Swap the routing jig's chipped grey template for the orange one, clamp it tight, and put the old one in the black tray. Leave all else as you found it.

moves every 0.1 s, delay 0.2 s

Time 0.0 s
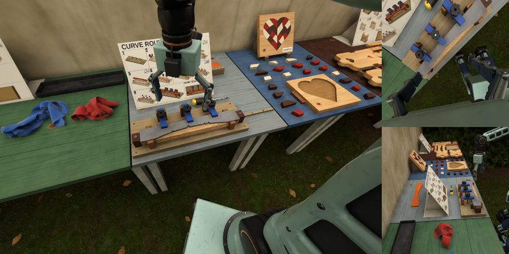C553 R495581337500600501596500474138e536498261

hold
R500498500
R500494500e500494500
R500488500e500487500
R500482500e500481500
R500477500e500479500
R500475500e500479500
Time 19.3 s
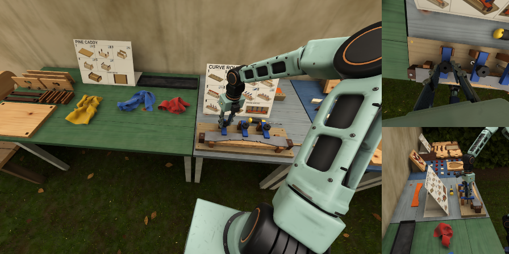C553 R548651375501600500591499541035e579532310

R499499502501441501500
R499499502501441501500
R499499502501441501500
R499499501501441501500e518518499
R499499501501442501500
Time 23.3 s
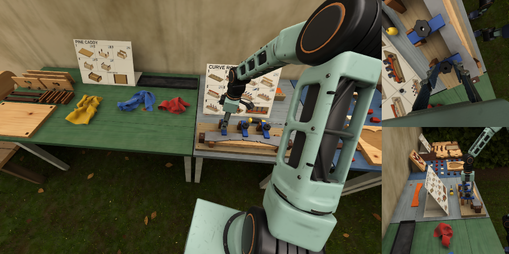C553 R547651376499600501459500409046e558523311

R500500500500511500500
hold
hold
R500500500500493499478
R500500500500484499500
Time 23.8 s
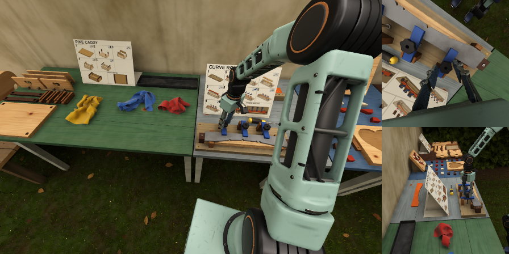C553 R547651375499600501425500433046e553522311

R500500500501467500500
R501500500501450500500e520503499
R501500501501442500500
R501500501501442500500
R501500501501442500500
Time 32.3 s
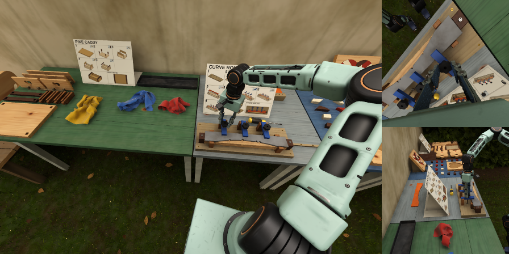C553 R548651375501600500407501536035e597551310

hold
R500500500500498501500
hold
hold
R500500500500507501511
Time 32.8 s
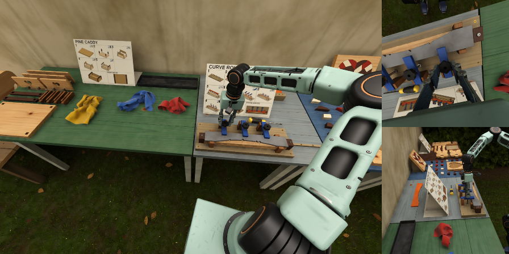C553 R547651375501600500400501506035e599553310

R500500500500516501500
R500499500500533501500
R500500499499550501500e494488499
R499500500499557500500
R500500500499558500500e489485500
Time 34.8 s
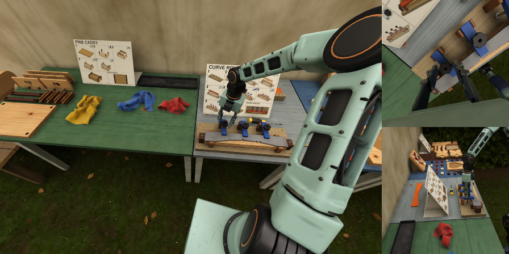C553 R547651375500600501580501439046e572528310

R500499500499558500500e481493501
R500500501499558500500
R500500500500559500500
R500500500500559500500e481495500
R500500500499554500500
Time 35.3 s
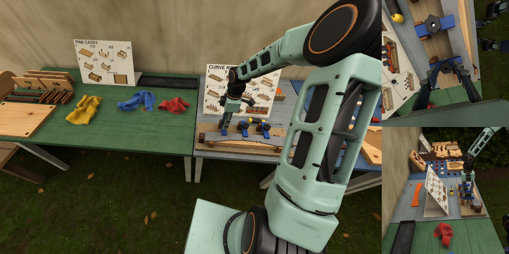C553 R547651376499600501480500402046e561524310

R500500500499533500500
R499500500500511500500
hold
hold
R500500500500493500478
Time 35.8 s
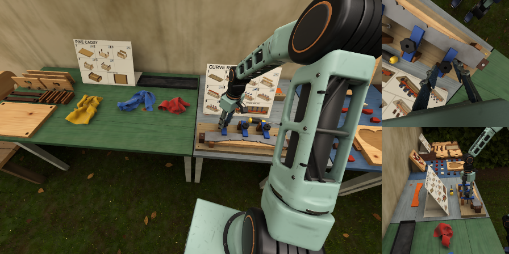C553 R547650376499600501425500433046e554522311

R500500500500484500500
R500500500500467499500
R501500500501450499500e518504499
R501500501501442500500
R501500501501442500500
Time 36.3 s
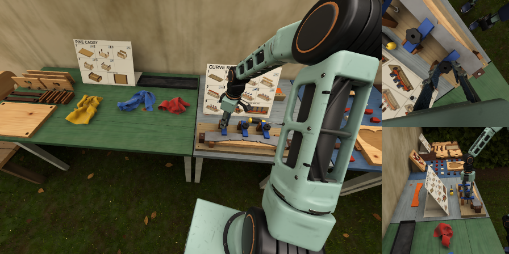C553 R547650375500600501466501406036e559523310

R501500501501442500500
R501500501501441501500e523507498
R501500502502441501500
R501500502502442501500
R501500502502441501500e524510498
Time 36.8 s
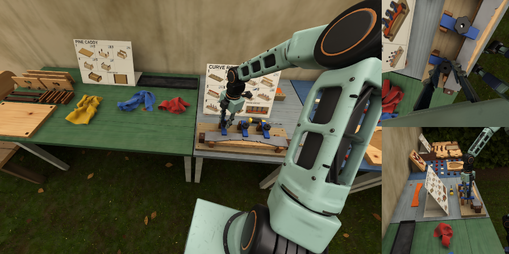C553 R547650375500600500569500428035e569526310

R501500502502442501500
R500500502502441501500
R500500502501441501500e523514499
R500500502501441501500
R500500502501442501500
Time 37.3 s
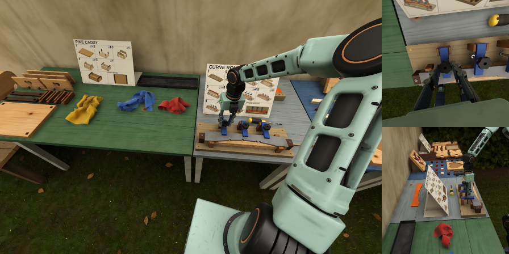C553 R548651375501600500595499531035e580532310

R499500502501441501500e521517500
R499500502501441501500
R499499502501442501500
R499499502501442501500e517517499
R499499501501441501500
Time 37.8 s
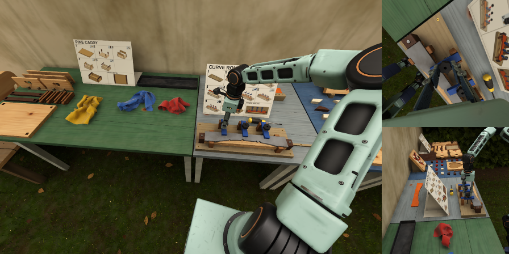C553 R548651375501600500514500599035e590540310

R499500501501441501500e515518500
R498501500501441500500
R499501500501442500500e512517500
R499500500501442500500
R499500500501446501500
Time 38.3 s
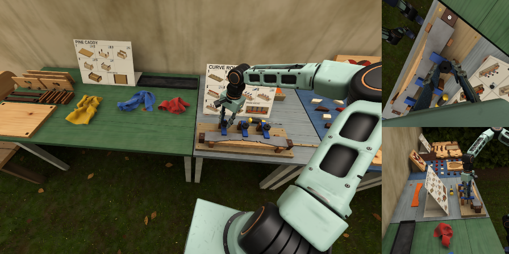C553 R548651375500600500417500556035e597550310

R500498500501466501500
R500497500500488500500
R500497500
hold
R500500500
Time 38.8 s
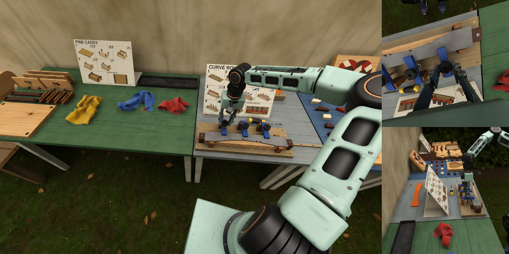C553 R547650375500600500400500507035e599553310

hold
hold
R500495500e502501498
R499490500500501500500
R497487501500507500500
R493487504500516500500
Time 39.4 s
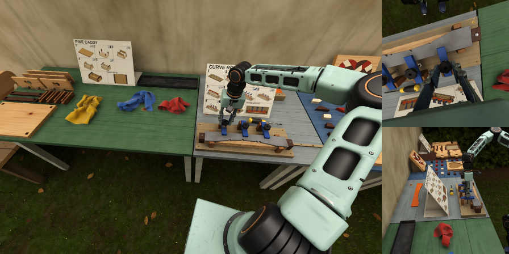C553 R547648375500600501400500507035e599553309

R487492507499529500500
R483498510499541500500e481492512
R480500512500547499500e479492513
R479500512500550500500e476491513
R478500512500551500500e475491512
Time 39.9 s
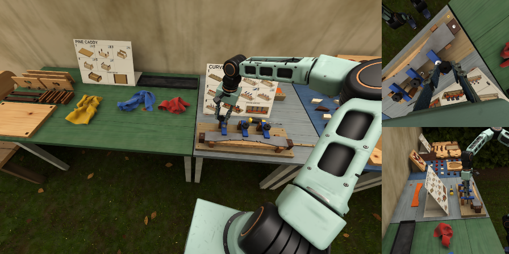C553 R540644379500600500422500563035e591547313

R479501512500550500500e475493512
R481507511500545500500e477497512
R485516509500537500500e481502512
R491530505501523500500e489511512
R496540502501510500500e496518512
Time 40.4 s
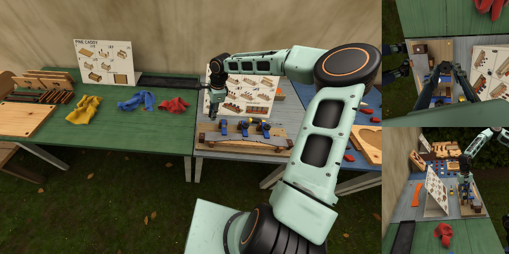C553 R530646385501600500492500600035e580545319

R498540500500503500500
R499532501
R500520500501500500500
R501511499
R501508500
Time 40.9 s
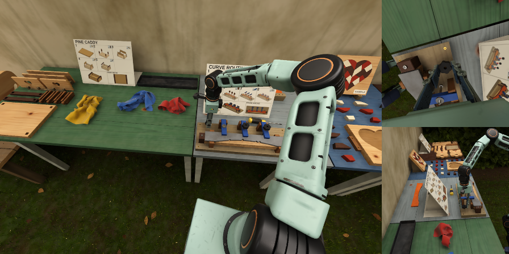C553 R528665386501600500508500600035e576553326

R500507500
hold
hold
R500502500500500500511
hold
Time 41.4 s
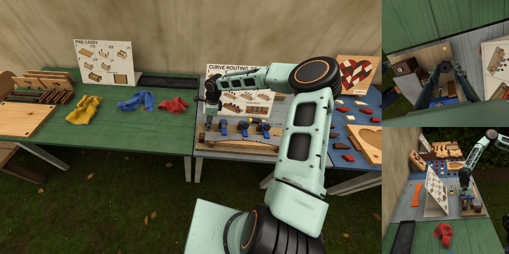C553 R528668387501600501508499600035e576555327

hold
hold
hold
hold
R500488500
R500474499
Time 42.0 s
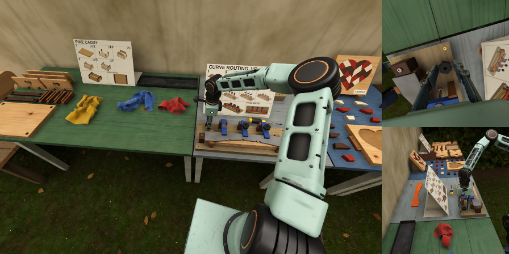C553 R528669387501600501508499600046e576555327

R501459499500502500500e504480489
R502451499499506500500e504477486
R507459496499517500500
R513474493500530500500
R519488489500543500500
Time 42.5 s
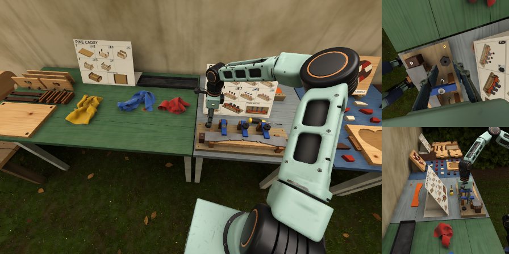C553 R529653386501600501512499599046e577547322

R522497487499551501500e502481484
R524500487499554501500e502483485
R524500487499553500500e499482486
R521501488500550500500e496483487
R518504489500544500500e496487490
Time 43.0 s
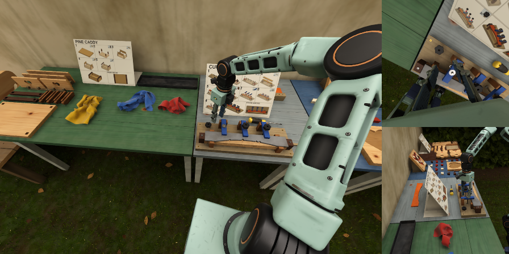C553 R540645379501600501586499550046e577532311

R514514492499532500500
R508522496499518500500
R502522498500507500500
R501515499
R500511500500500500500
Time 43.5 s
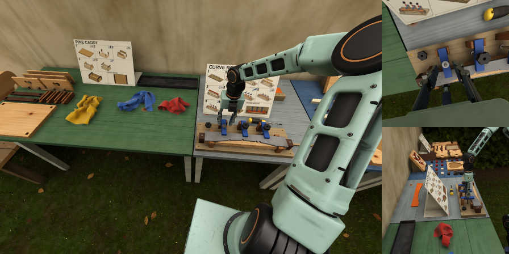C553 R547651375501600501600499493046e576530310

R500510501
hold
R500501500
hold
hold
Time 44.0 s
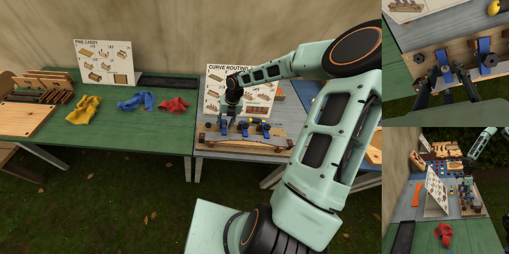C553 R548657375501600501600499491046e576533313

R500500500500500500468
hold
hold
hold
hold
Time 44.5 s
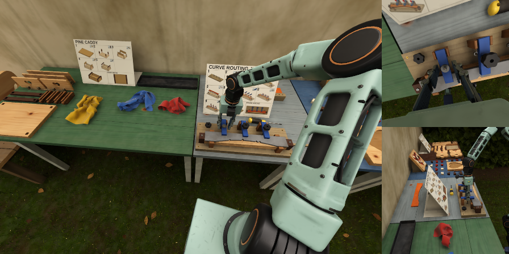C553 R548657375501600501600499491036e576533313

hold
hold
hold
R500492500
R500485500
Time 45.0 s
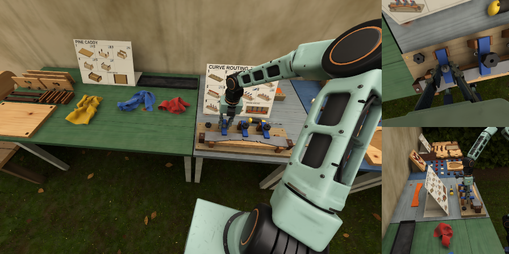C553 R548657375501600501600499492025e576533313

R500481500
R500480500500501500500
R500483502500507500500
R500488504500515500500
R500493507500527500500e493497501
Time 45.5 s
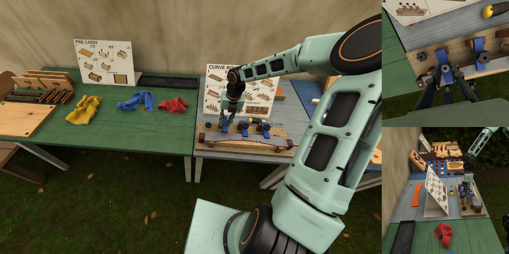C553 R548648375501600501599499489025e575528309

R500498508500538500500e490499505
R500501510500544500500e486500506
R500500511500546500500
R500499512500548500500
R500499512500548500500
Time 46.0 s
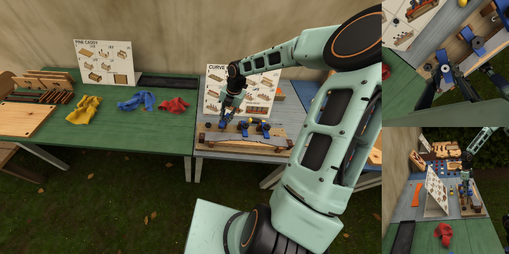C553 R548646379501600501573500432025e568527311

R500501510500544500500
R500503509501538500500e490502506
R500510506501527500500
R500516503500515500500
R500515501500506500500
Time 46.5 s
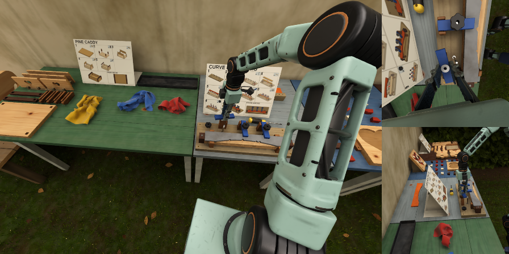C553 R548646385501600501506501400025e562527314

R500510500
R500507500
R500507500
R500505500
hold
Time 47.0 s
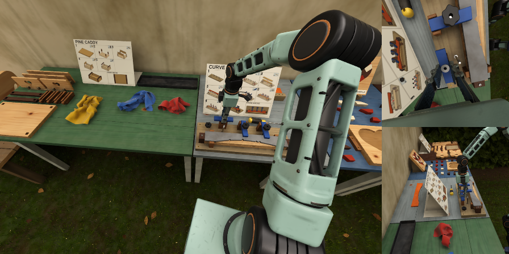C553 R548653386501600501492501400025e561530317

hold
R500500500500501500515
hold
hold
hold
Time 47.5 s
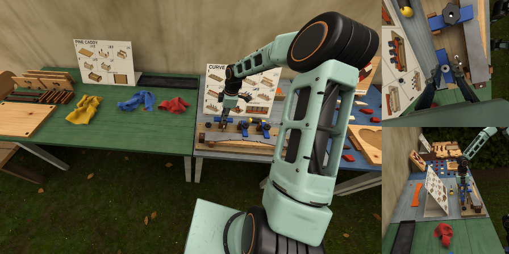C553 R548654386501600501491501400028e561531317

hold
hold
R500493500500499500506
R501484500500500500500
R505477498500504500500
R510475495500510500500
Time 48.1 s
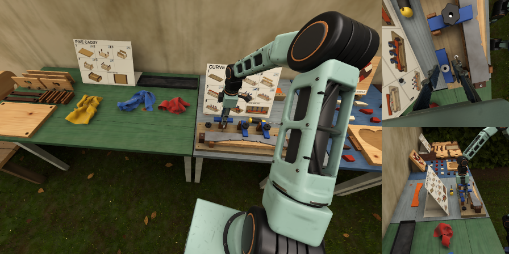C553 R548652386501600501492501400044e561529316

R518484491500519500500
R527493487500527500500
R537499483499535500500e508491488
R542500481499540500500e510492488
R538500482500537500500
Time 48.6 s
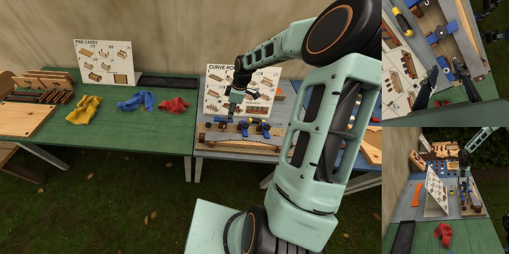C553 R558643381501600501458501409046e562522308

R530500486500530500500
R521505490500520500500
R513510494500512500500
R506513497
R501514500
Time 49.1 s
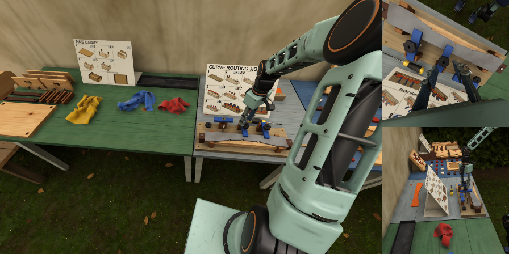C553 R574645373500600501416501445046e565520305

R499514501
R500512500
R500507499
R500502500
R500500500500501500500
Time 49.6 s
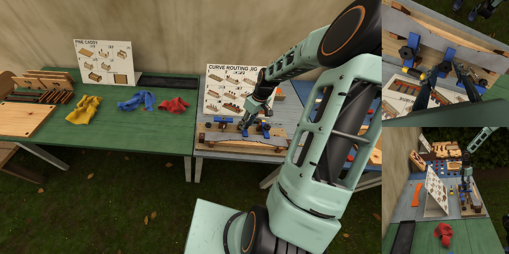C553 R575652373501600501415501447046e565523308

hold
hold
R500499500500493500478
R500499500500484500500
R500500500500467500500
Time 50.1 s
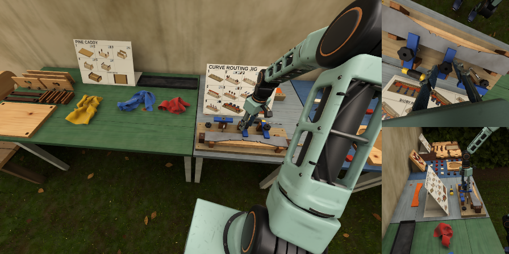C553 R575652373501600501415501448046e565523308

R501500501500450499500e518504496
R501500501500442500500
R501500501500442500500
R501500501501442500500
R501500501501441500500e521507494
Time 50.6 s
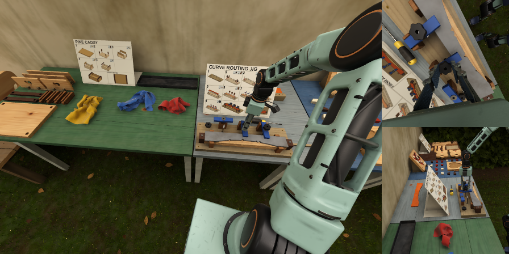C553 R575652373501600500480500402034e574525306

R501500501500442500500
R501500501500442500500
R501500500501441500500
R500500500500441500500e522510494
R500500500500441500500
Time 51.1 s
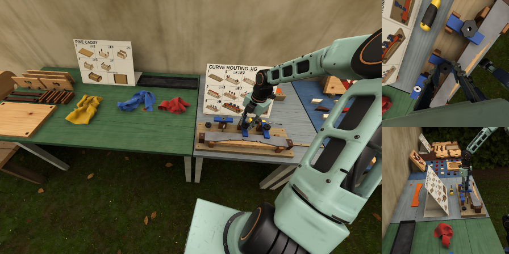C553 R575652372501600500579499439034e584529304

R500500500500442500500
R500500500500442500500
R500500500500441500500e520515495
R500500500500441500500
R500500500500441500500
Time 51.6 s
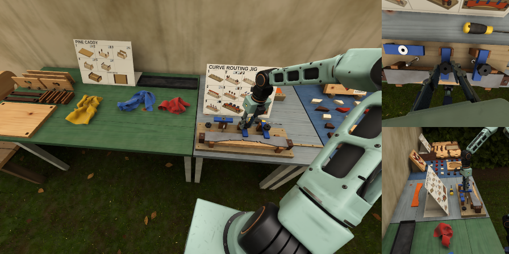C553 R575652372501600500594499534034e592534302

R500500500500442500500e516515496
R500500500500442500500
R500500500500441500500
R500500500500441500500e515517496
R500500500500441500500
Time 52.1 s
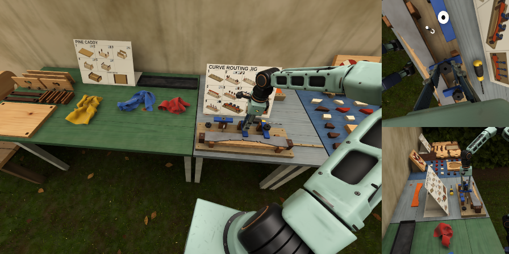C553 R575652372501600500511500599034e602542299

R500500500500441500500
R500500500500442500500e511516497
R500500500500446500500
R500500500500466500500
hold
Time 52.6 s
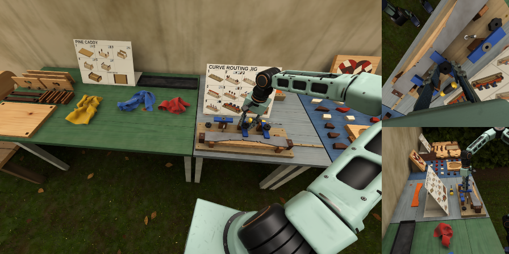C553 R575652372501600500410501543034e609552298

hold
hold
R500500500500506500512
R500500500500515500500
R500500500500533500500e496493501
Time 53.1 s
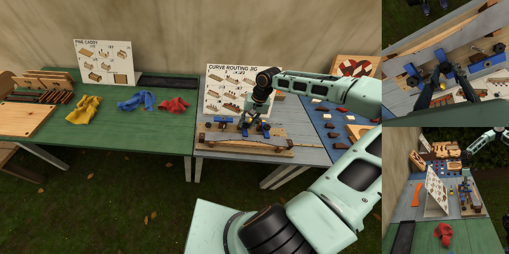C553 R575652372501600500403501526034e609553298

R499500500500550500500
R499500500500557500500e491487502
R500500500500559500500
R500500500500559500500
R500499501500559500500e487484502
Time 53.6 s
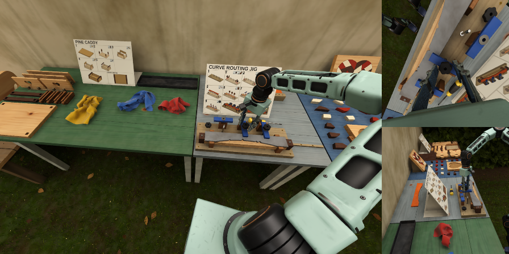C553 R575652372501600500442501581046e607548298

R500500500500559500500
R501500500500558500500
R500500500500558500500e486486503
R500500500500558500500
R500500500500559500500
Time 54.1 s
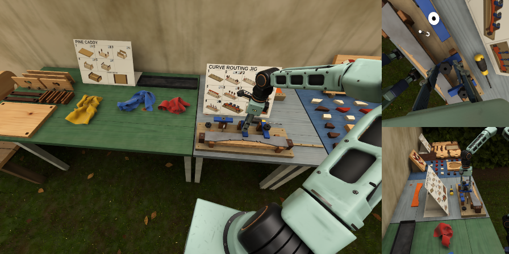C553 R575652372501600500558499582046e597538301

R499499500500559500500e483487503
R500499500500558500500
R501500500500558500500
R500500501501558500500e482489504
R500500500500558500500
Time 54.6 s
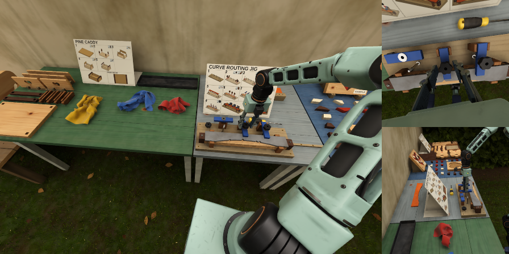C553 R575652372501600500599499484046e587530303

R500500499500559501500
R499500500500558500500
R500500499500559500500e482493505
R500499501500559500500
R501500500500558500500
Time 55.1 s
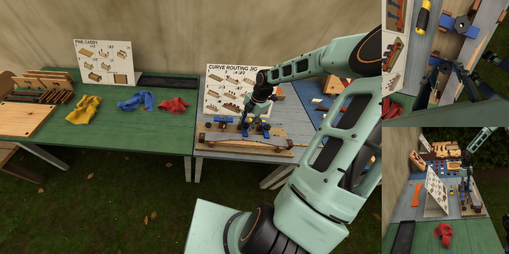C553 R575652372501600500539500408046e578526305

R500500500500558500500e482495504
R500500499500558500500
R500500500500554500500
R499500501500534500500
hold
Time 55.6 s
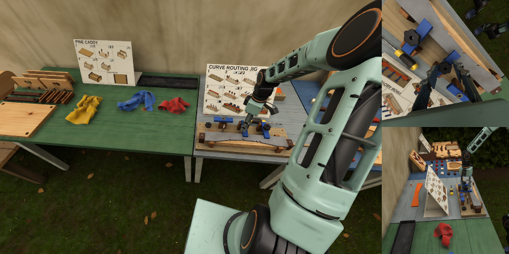C553 R575652372500600501434501425046e568524307

hold
R500500500500500500500
hold
hold
R500500500500493500478
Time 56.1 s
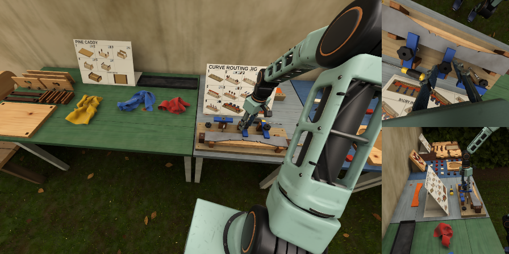C553 R575652373500600501415501448046e565523308

R500500500500484500500e508501498
R500500500500467500500
R500500500500450500500
R501500500500443500500e519504494
R501500500500442500500
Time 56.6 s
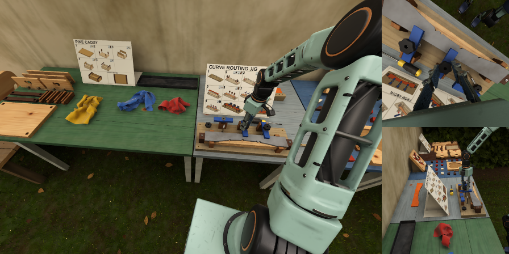C553 R574652373501600500440501420035e570524307

R501500500500442500500
R501500500500441500500e521506494
R501500501501442500500
R501500501500441500500
R501500501500441500500e522510494
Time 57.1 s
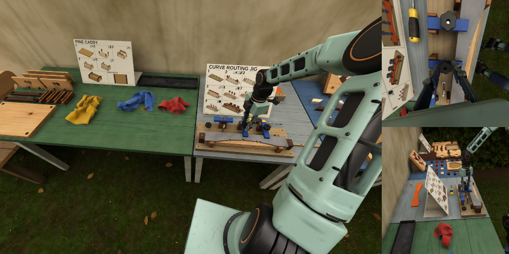C553 R575652372501600500545500411035e580527304

R500500501500441500500
R500500501500441500500
R500500501500441500500e520513495
R500500501500442500500
R500500501500441500500
